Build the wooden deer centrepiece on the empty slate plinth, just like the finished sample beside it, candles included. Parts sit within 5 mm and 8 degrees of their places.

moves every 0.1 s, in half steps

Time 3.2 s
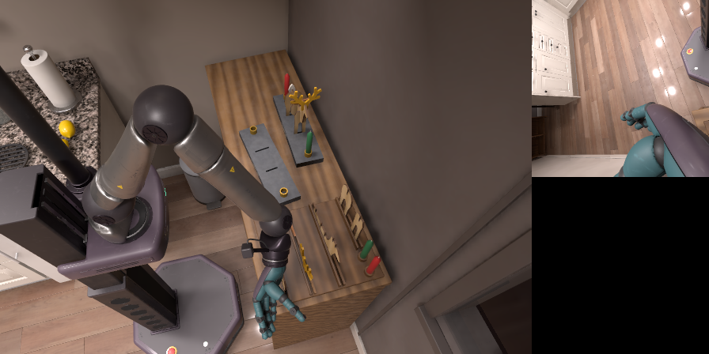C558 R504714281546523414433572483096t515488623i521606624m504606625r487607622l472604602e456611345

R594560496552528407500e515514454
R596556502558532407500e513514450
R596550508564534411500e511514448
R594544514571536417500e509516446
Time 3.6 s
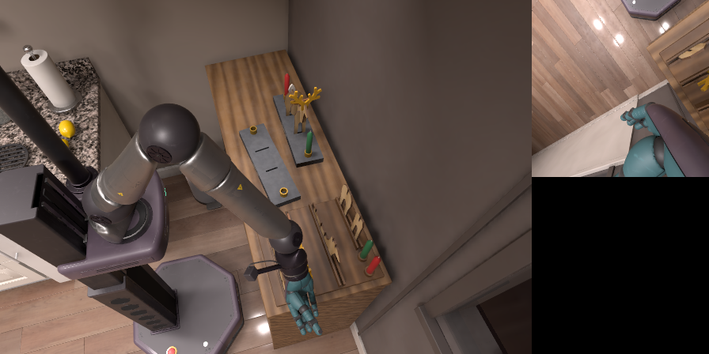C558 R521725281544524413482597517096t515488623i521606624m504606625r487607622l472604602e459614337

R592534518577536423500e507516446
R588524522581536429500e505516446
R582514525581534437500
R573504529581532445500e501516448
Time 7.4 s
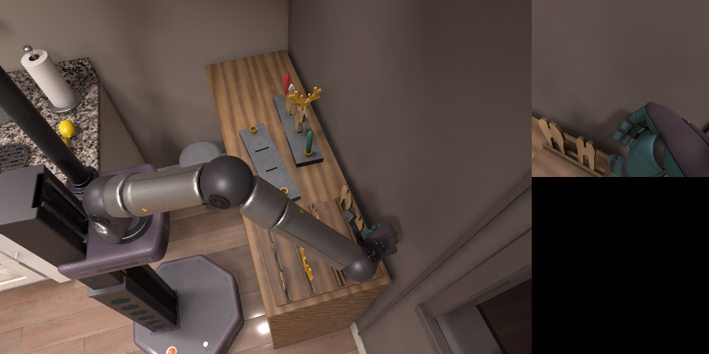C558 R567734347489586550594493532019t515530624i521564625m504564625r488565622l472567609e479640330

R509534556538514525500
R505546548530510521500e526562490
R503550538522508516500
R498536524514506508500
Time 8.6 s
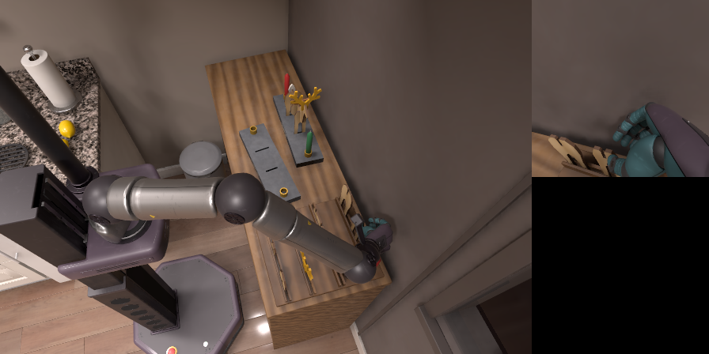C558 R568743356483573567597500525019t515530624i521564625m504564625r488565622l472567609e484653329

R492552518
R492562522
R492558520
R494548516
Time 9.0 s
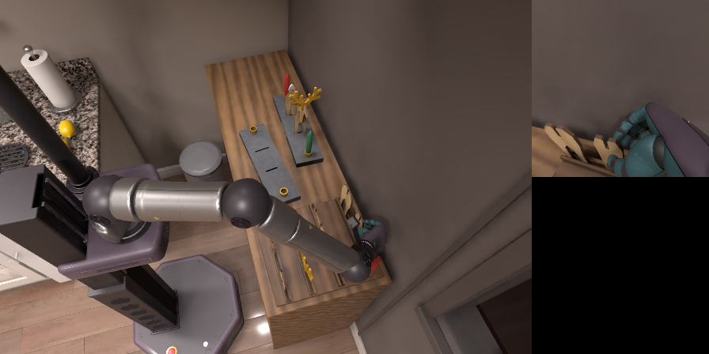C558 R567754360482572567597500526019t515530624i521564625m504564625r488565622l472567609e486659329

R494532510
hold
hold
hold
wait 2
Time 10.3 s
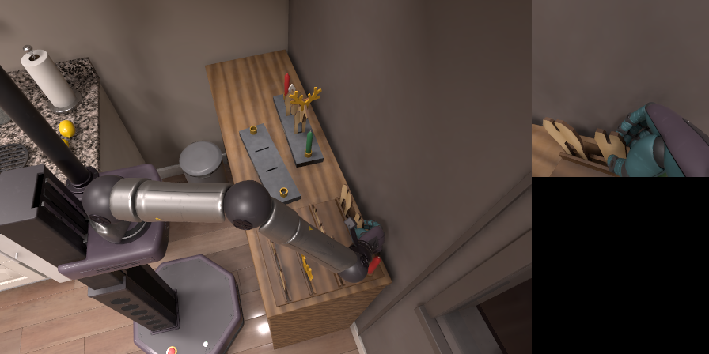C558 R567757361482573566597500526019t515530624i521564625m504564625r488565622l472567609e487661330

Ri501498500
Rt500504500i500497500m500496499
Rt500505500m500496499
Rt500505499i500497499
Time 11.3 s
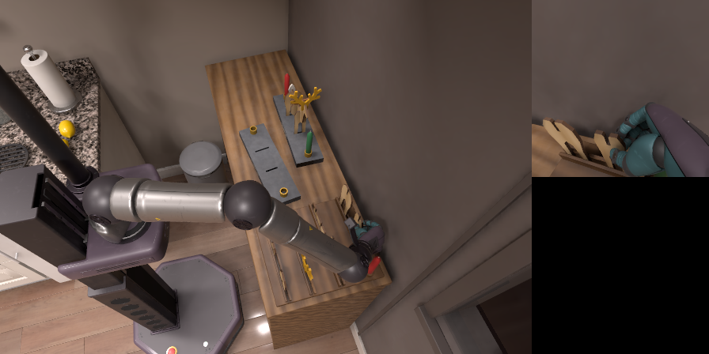C558 R567757361482573566597500526002t516540624i522557624m504557623r488565622l472567609e487661330

Ri499497499m500496498
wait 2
R498476498
R496452500
R488428508500504500500
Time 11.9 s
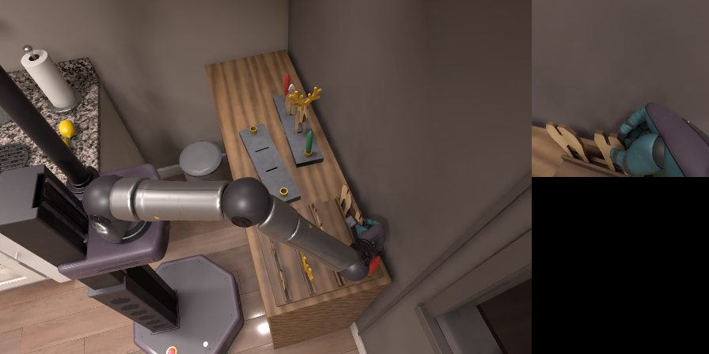C558 R567752361482573567597500526002t515540624i521557624m503557623r488565622l472567609e486659330

R476420520500508500500e472416506
R455428541500520498500
R433442559500532498500
R417458573500542500500
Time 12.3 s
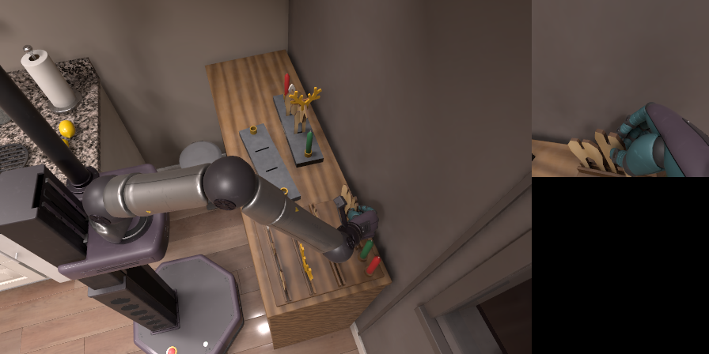C558 R560741368493572569599499512002t515540624i521557624m504556623r488565622l472567609e480642331

R411470578500544500500
R411484576500542502500e455426541
R413492574500542502500e462438591
R415494574500542502500e462446633
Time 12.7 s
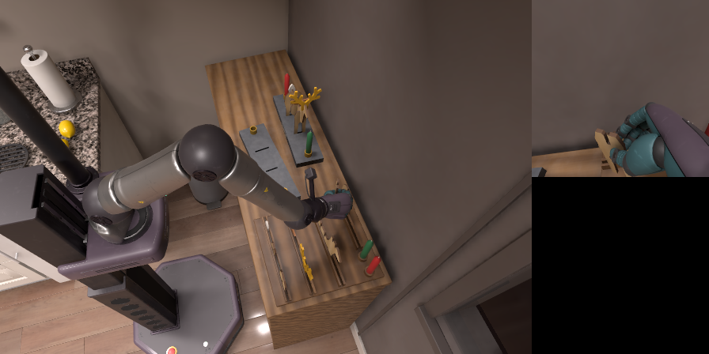C558 R548738380508572569599499489002t515540624i521557624m504556623r488565622l472567609e471627338

R415494576500546500500
R415492576500548500500
R413494574498548500500
R413496576498548498500
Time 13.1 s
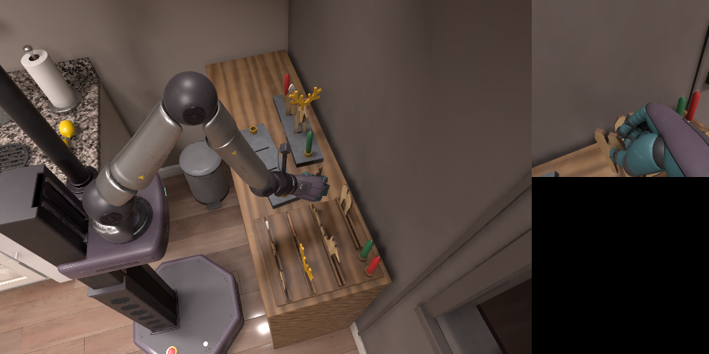C558 R532737395528573563592500460002t515540624i521557624m504556623r488565622l472567609e463620364

R413498578500548498500
R415498580500548498500
R415500580500548498500
R415502580500548498500
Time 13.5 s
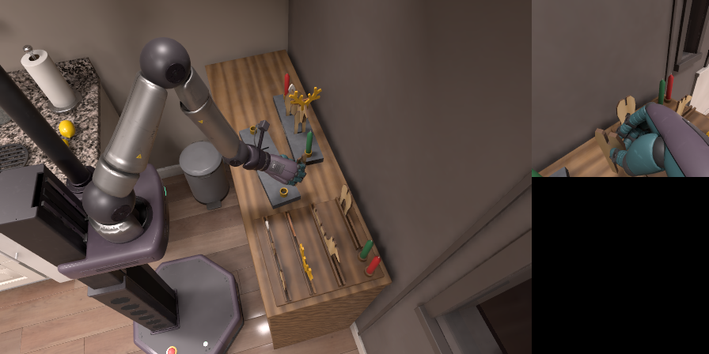C558 R518737408545572552577498436002t515540624i521557624m504556623r488565622l472567609e447619388

R415506582502550498500
R415510584502550498500
R415514584502548498500
R415528582500546500500
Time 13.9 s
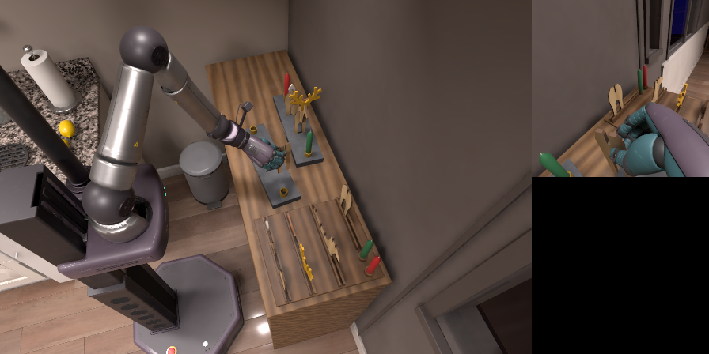C558 R504738422559571538556498417002t515540624i521557624m504556623r488565622l472567609e433622403

R417540577500544500500
R433554559500534502500
R457562535
R478550512502508500500
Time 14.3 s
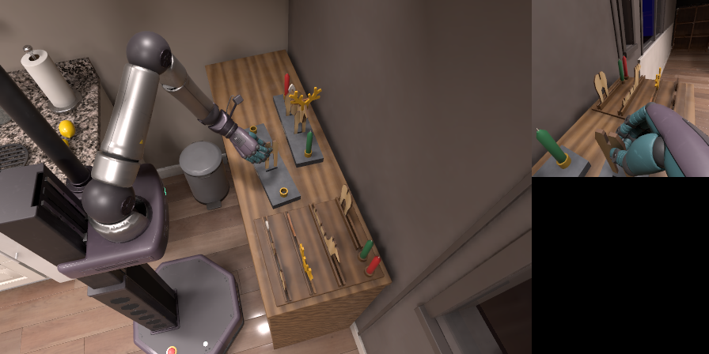C558 R494748432564572527540498408002t515540624i521557624m504556623r488565622l472567609e430632412

R492528502
hold
R498500498500500500500
hold
hold
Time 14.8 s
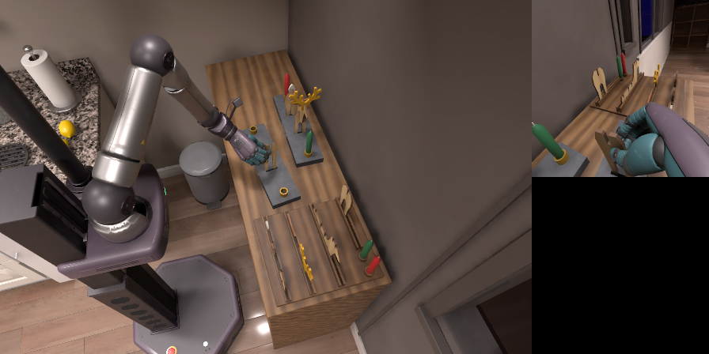C558 R494750432565572526540498408002t515540624i521557624m504556623r488565622l472567609e431635414

R500502498502496498500
R502506496504492496500
R500508496504490496500
R500508496504490498500
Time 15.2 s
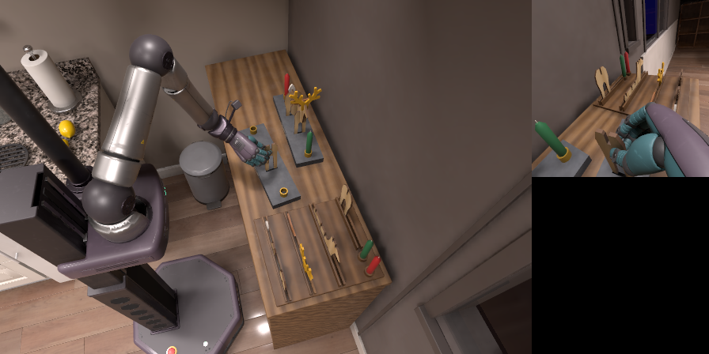C558 R494751432565570530543499410002t515540624i521557624m504556623r488565622l472567609e430636415

hold
hold
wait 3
R498498496
R500498494500500498500
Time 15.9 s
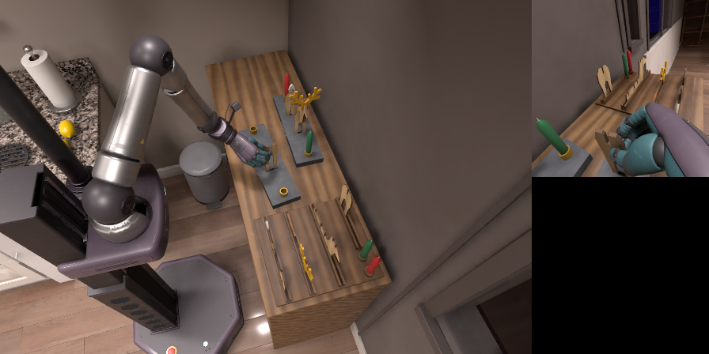C558 R494752432564570532545500411002t515540624i521557624m504556623r488565622l472567609e430636415

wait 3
R498498498
hold
R496498498502498500500
R498502498
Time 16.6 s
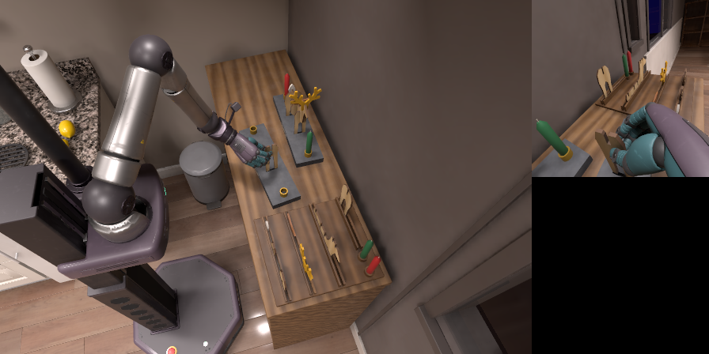C558 R494752432565569532545499411002t515540624i521557624m504556623r488565622l472567609e429636415

R498506498
R498510498
R498512498
R498512498
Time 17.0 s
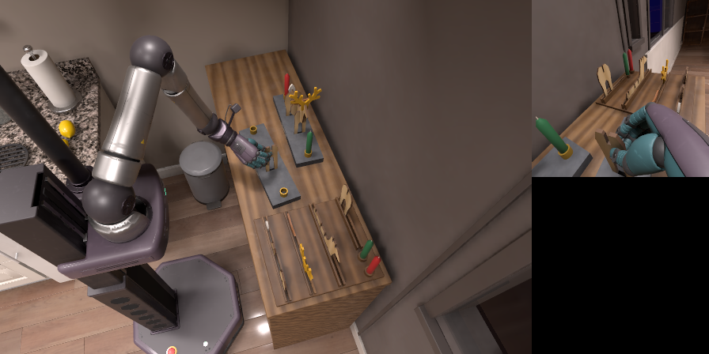C558 R494753432564569533546500411002t515540624i521557624m504556623r488565622l472567609e430637416

R498510498
R498510498
R498510498
R498510498
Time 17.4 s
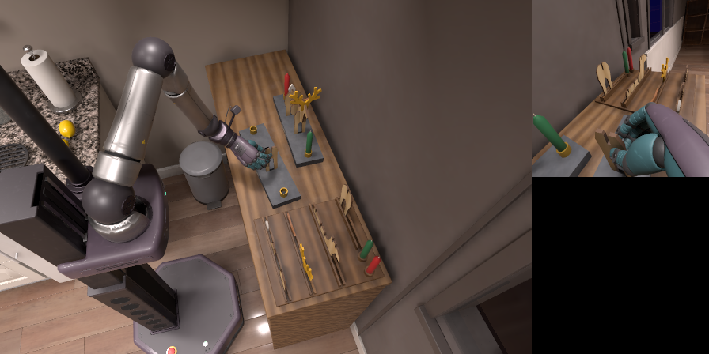C558 R494756432564569533546500411002t515540624i521557624m504556623r488565622l472567609e430639417

R498508498
R498508498
R500508498
R500506496
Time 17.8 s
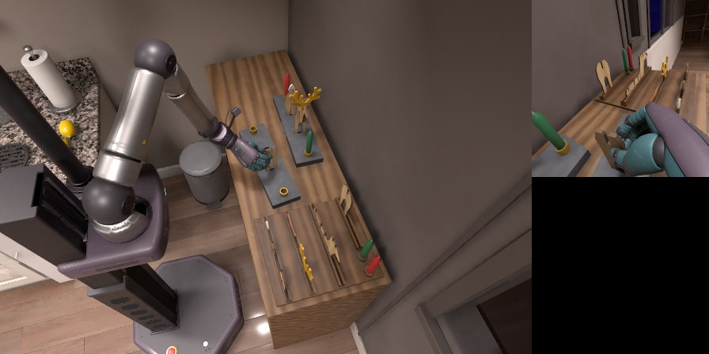C558 R494757432564569533546500411002t515540624i521557624m504556623r488565622l472567609e430641418

hold
R498500496
hold
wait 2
Rt500505498i500497499m500498499
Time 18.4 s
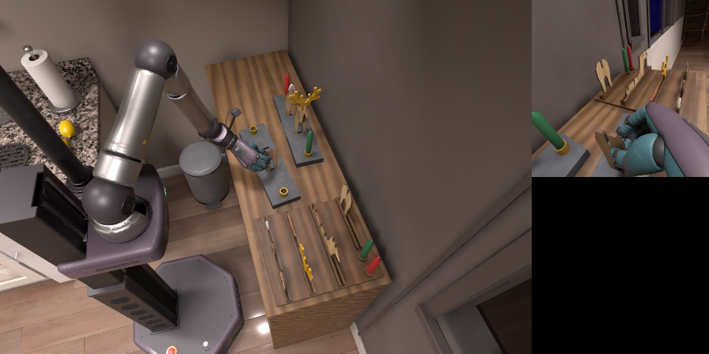C558 R494758432564569533546500411002t516540624i521557624m504556623r488565622l472567609e430641418

R496496498t500502500i500499500m500499500
R486476494t500499500i500501500m500501500r500501500l500501500
R472454488t500497500i500503500m500503500r500504500l500504500
R462436483t500495500i500505500m500505500r500506500l500506500
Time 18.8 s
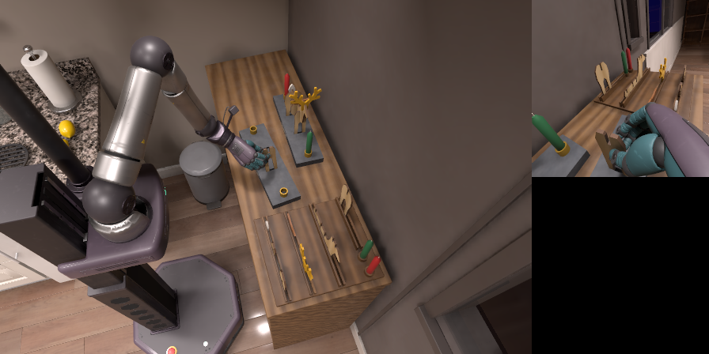C558 R491753431564569533546500411007t516537625i521559624m503558623r488567622l472569609e429638417

R462428477500498498500t500492500i500507501m500507501r500502500l500502500
R483428462500492498500i500503501m500503502r500496500l500496500e473434460
R511434448500484498500m500502502
R543448433502472498500
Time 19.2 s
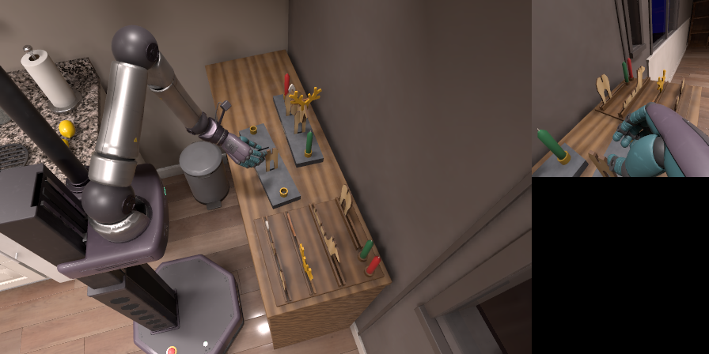C558 R490742425563568537552500414018t515530625i521564625m503563625r488565622l472567609e425626410

R565462427502462500500m501501500
R579476423502456500500
R585484422502454500500
R587490424502454500500
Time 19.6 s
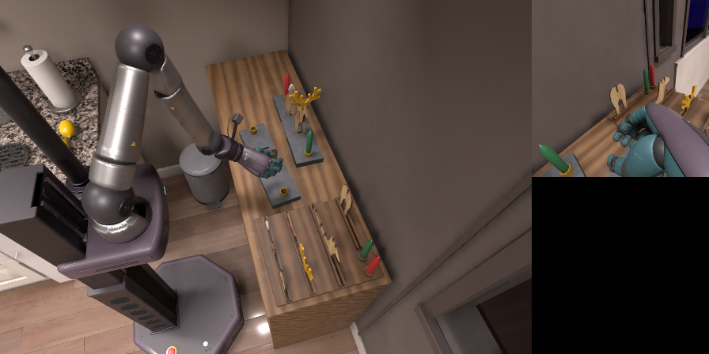C558 R503737413552567553572500430019t515530625i521563625m504564625r488564622l472566609e431621402

R589494428504454500500
R589496428504454500500
R591496430504452500500
R591496432504452498500
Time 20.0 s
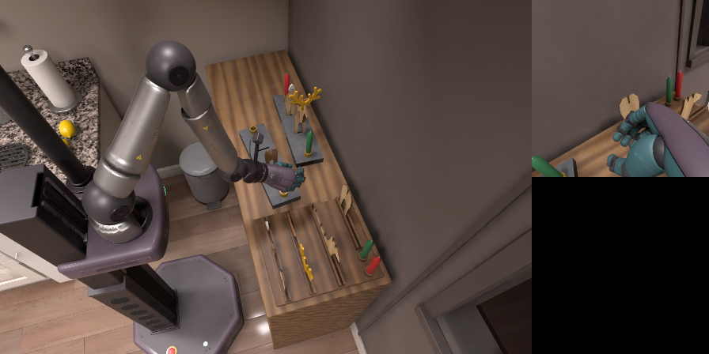C558 R519737402535566566588501452019t515530625i521563625m504564625r488564622l472566609e450620387

R593496432504452498500
R595500432504452498500
R597500432504452498500e578532387
R597502432504452498500e570544399
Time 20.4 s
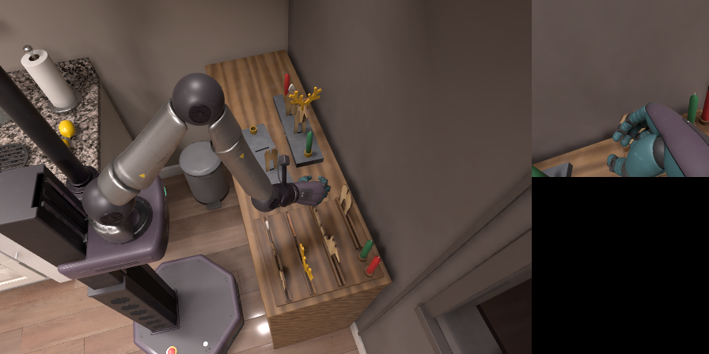C558 R534737391516565575598501478019t515530625i521563625m504564625r488564622l472566609e465624367

R599502434504452498500e564554411
R597506436504452498500e565568423
R597510438502452498500
R597518442502454498500
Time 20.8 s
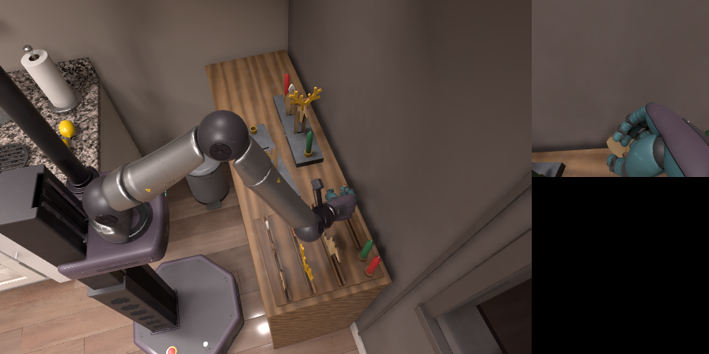C558 R551738380494563577600500507019t515530625i521563625m504564625r488564622l472566609e476634353

R593526450502458500500
R571538471500468500500
R546542493500480500500
R522530504
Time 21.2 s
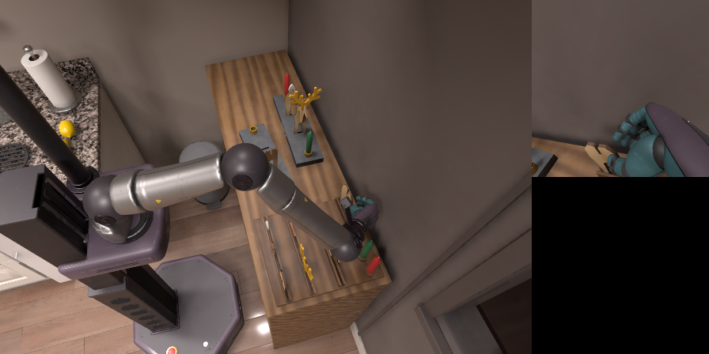C558 R562745376480563575597501525019t515530625i521563625m504564625r488564622l472566609e485652347

hold
hold
hold
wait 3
R498500502
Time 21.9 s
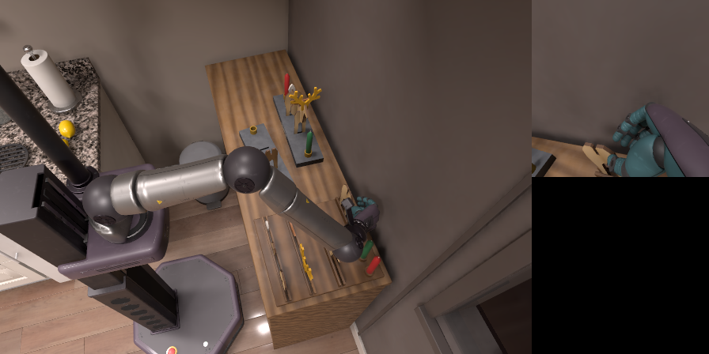C558 R563746376480563575597501525019t515530625i521563625m504564625r488564622l472566609e486655347

hold
hold
hold
R494514512500500498500
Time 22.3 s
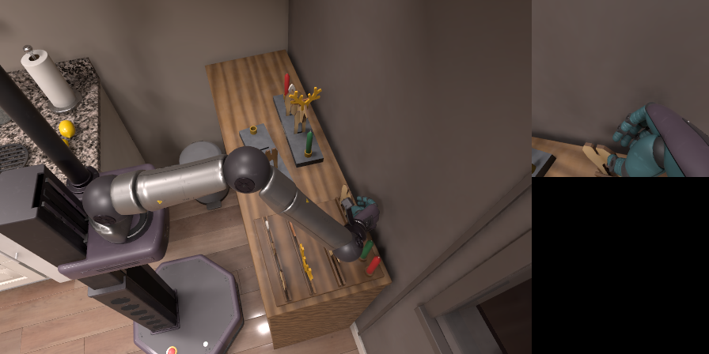C558 R563746376480563575597501525019t515530625i521563625m504564625r488564622l472566609e486655347

R492532524502498498500
R489546536
R489550538
R489542534
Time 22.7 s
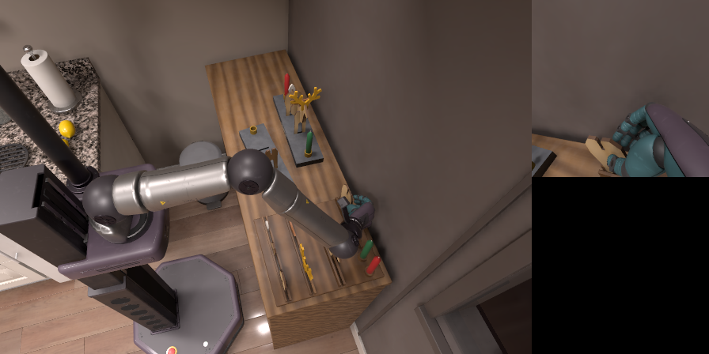C558 R562754382480562576597500526019t515530625i521563625m504564625r488564622l472566609e488659348

R490534526
R494518514
hold
hold
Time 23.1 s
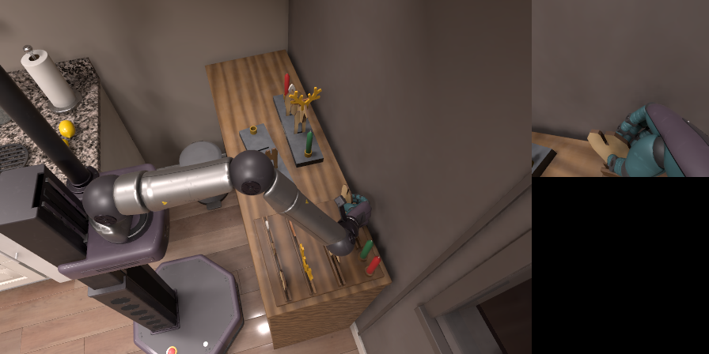C558 R561757385480562576597500526019t515530625i521563625m504564625r488564622l472566609e488662350

hold
Rt500505500i501497500m499496499
hold
Rt500505500i500496499
Rt500506499i500496499m500497499
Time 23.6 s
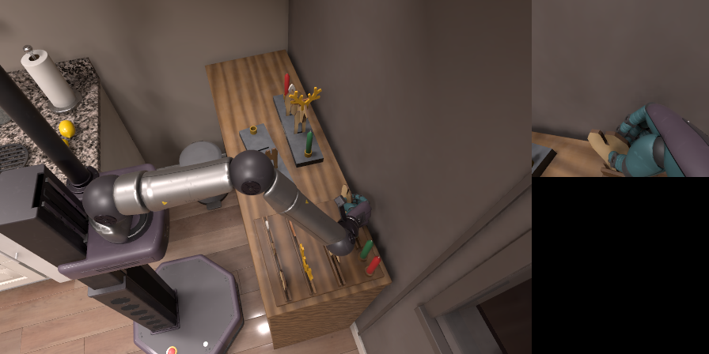C558 R561757385480562576597500526010t516535625i522560625m503560624r488564622l472566609e488662350

Rt501507499i500496499m501497499
Rt501507499i500497499m501497499
Rt501507498i499496499m500497499
Rt500508498m500497499
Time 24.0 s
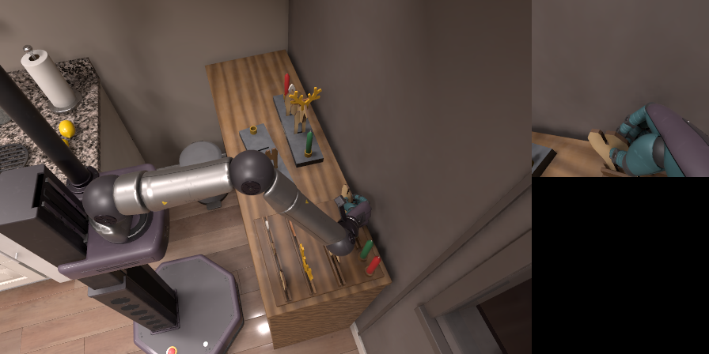C558 R561757385480562576597500526002t516540624i521557625m504558623r488564622l472566609e488662350

Rm500497499
Rt500508498m500496499
Rt499508497m500496498
Rt499509497
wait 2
R498476500
R496452502
R492422510500504498500
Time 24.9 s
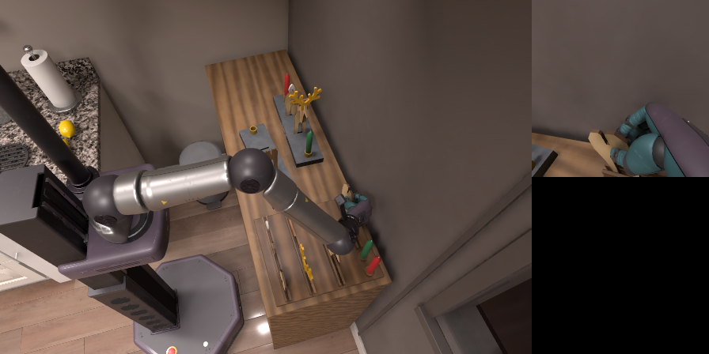C558 R561754385480562576597500526002t515541624i521558625m504557623r488564622l472566609e488659350

R486406522500508500500
R473398546500520500500
R459400569500532500500
R442410587500540498500
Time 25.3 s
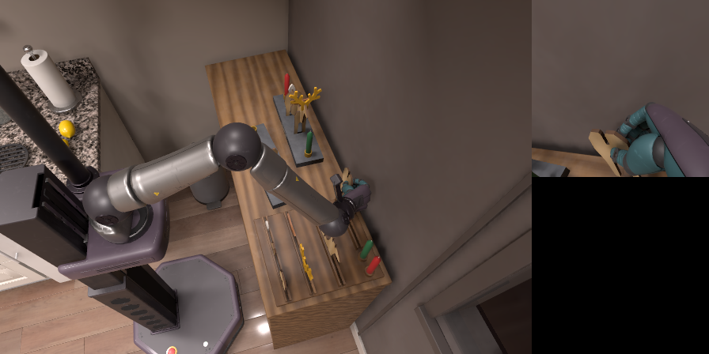C558 R558738392488562578599499516002t515541624i521558625m504557623r488564622l472566609e480641355

R430420595500544498500
R420432597500546498500e407402574
R414442598500548500500e400418592
R406454598500548500500e390434610
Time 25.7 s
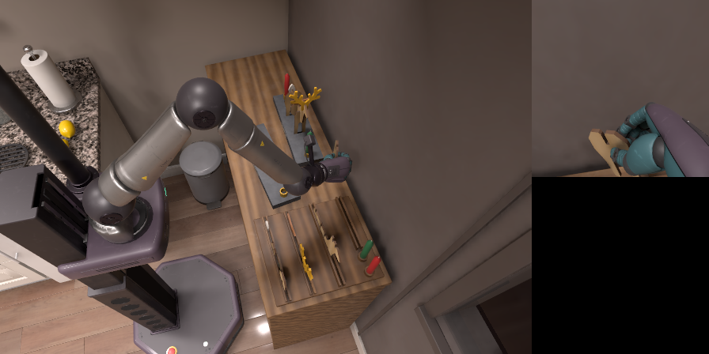C558 R548726407508562578600497492002t515541624i521558625m504557623r488564622l472566609e465623367

R402462596502548500500e378452622
R402470590502546500500e368470626
R403478586502544498500
R407484578500542498500
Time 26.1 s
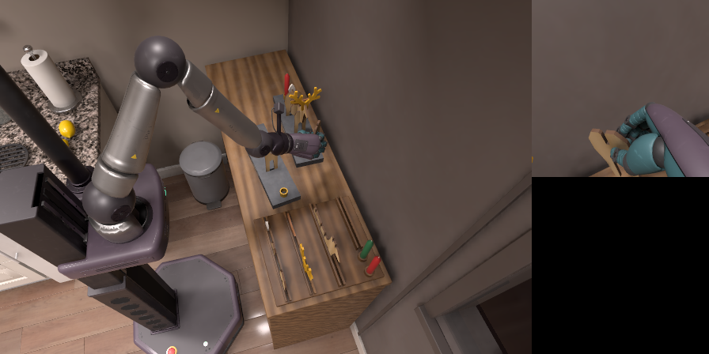C558 R531720425531562572592498462002t515541624i521558625m504557623r488564622l472566609e443616388

R409492572500540498500
R413498568500538498500
R421504559502534498500
R429506555502530496500e350564587
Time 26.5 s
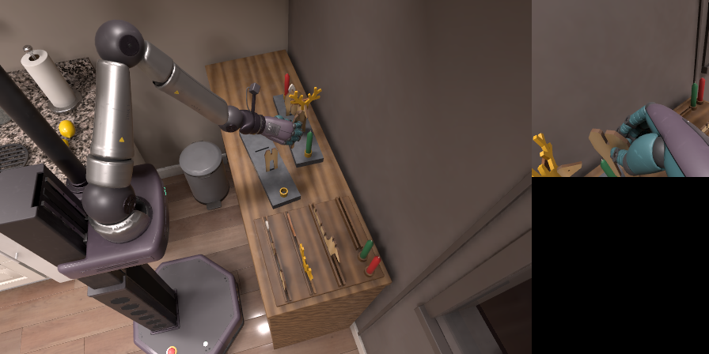C558 R516719436547562563581497442002t515541624i521558625m504557623r488564622l472566609e417620406

R435506551502528496500e379556562
R427514555504530496500e423536533
R411530560504538498500e464522519
R399552558502544500500e484530522
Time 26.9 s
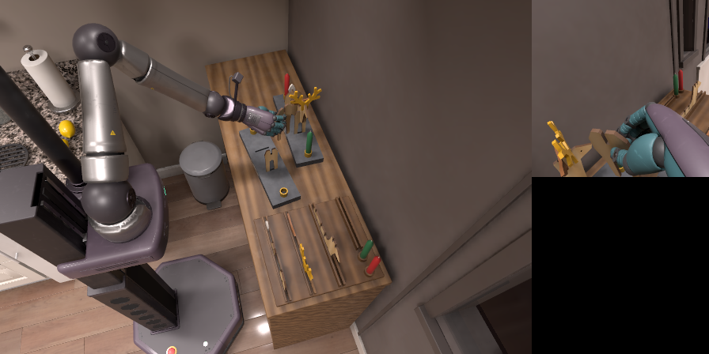C558 R504722446559559555570497429002t515541624i521558625m504557623r488564622l472566609e401627414

R395572554500548502500
R403592546500548502500
R419608535500544500500
R442610521500534500500e505602554
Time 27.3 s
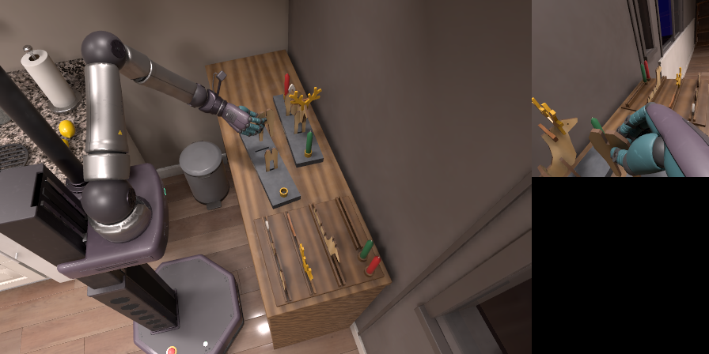C558 R488736455572559537548497412002t515541624i521558625m504557623r488564622l472566609e401638421

R466600511500520500500e503592544
R484572502
R494538498
hold
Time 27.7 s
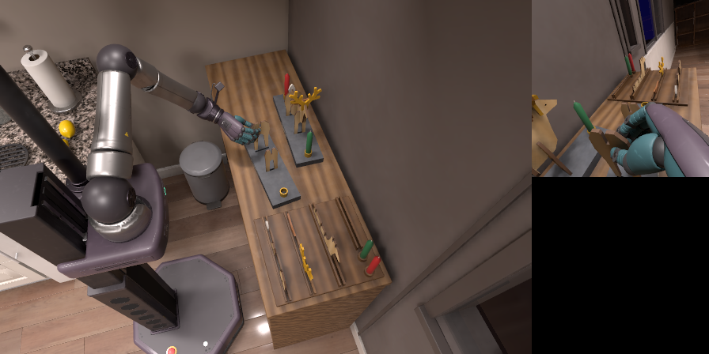C558 R484750456575559530540497408002t515541624i521558625m504557623r488564622l472566609e401651427

R500502498
hold
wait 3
R500496496
hold
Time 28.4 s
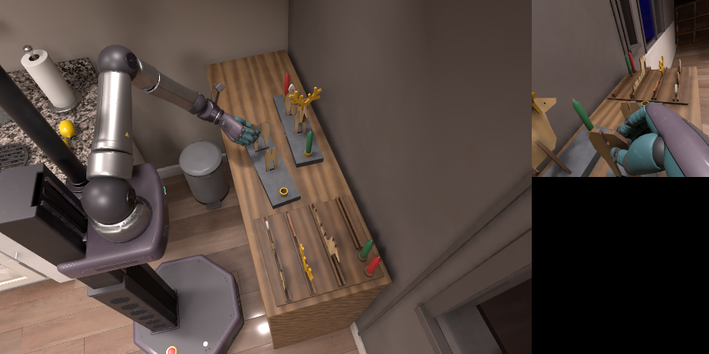C558 R484751456575559530540497408002t515541624i521558625m504557623r488564622l472566609e401651427

hold
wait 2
R498502498502502498500
R498506498
R498508498
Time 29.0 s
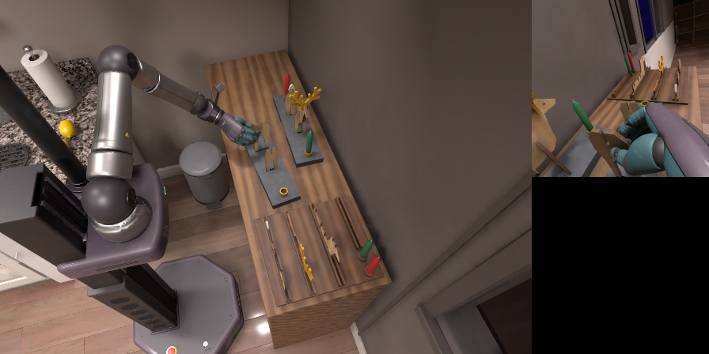C558 R484751456575559530539497408002t515541624i521558625m504557623r488564622l472566609e401651427

R500508498
R500510498500502500500
R500510498
R498510498
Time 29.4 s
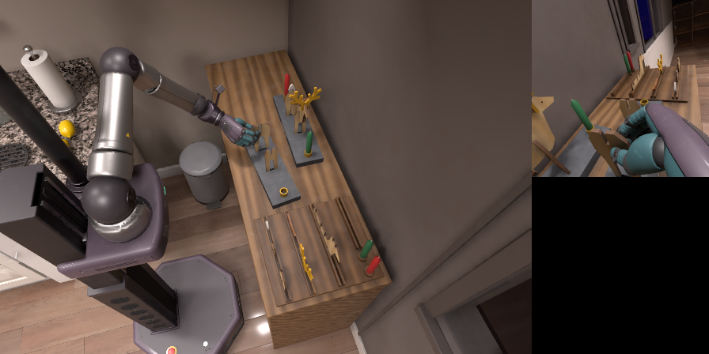C558 R484753456576559530538497408002t515541624i521558625m504557623r488564622l472566609e402653428

R498510498
R498508498
R500508498
R500508496
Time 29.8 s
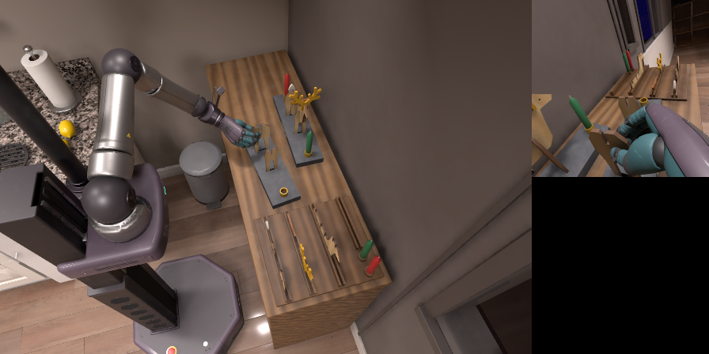C558 R484755456576559529538497408002t515541624i521558625m504557623r488564622l472566609e402655429

R498510496
R498510496
R498510498
R500510498
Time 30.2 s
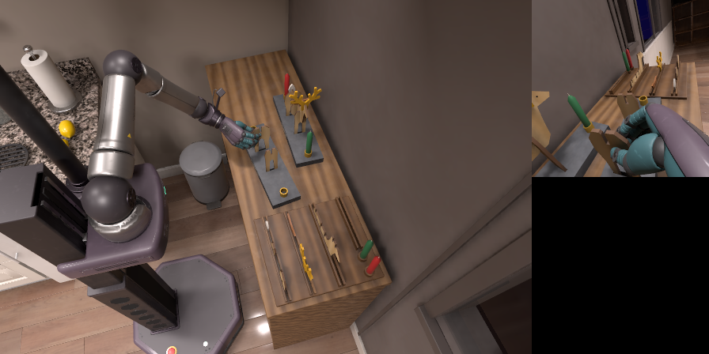C558 R484756456575559529538497408002t515541624i521558625m504557623r488564622l472566609e402656429

R500508498
R500506498
hold
hold
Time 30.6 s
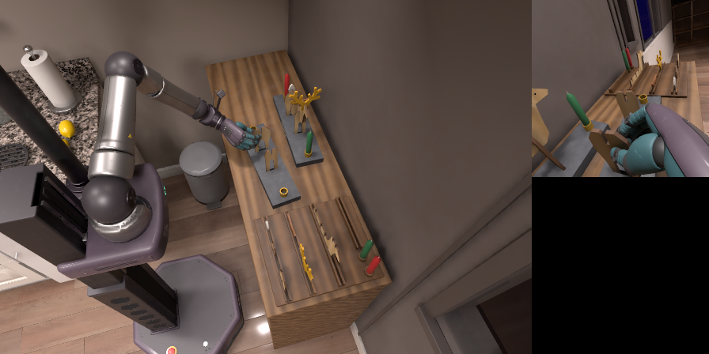C558 R484758456576559529538497408002t515541624i521558625m504557623r488564622l472566609e402657429

hold
Rt500502499i500498499m500498499
R496496496t499500500i500499500m500499500
R484478490t500498500i500502500m500502500r500502500l500502500
R468456485t500497500i500505500m500505500r500505500l500505500e472460486
R456438481t500491500i500507500m500508501r500505500l500505500
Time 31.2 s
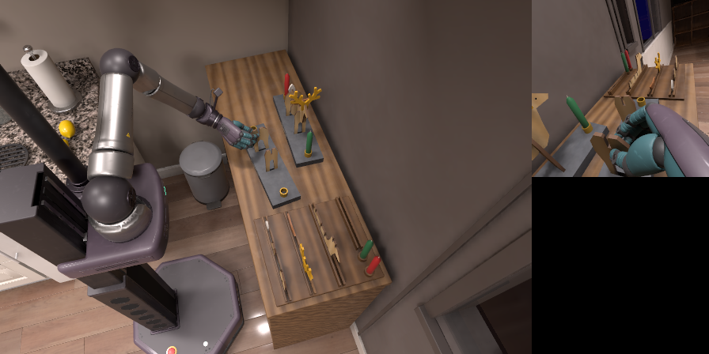C558 R481754455575559530538497408009t515537624i521561625m504561623r488568622l472570609e401654428

R454432475i500505501r500500499l500501500
R473436460500496500500i500501501m500501502r500496500l500496500
R501442442500492500500i500499500
R537454419500480500500e481446470
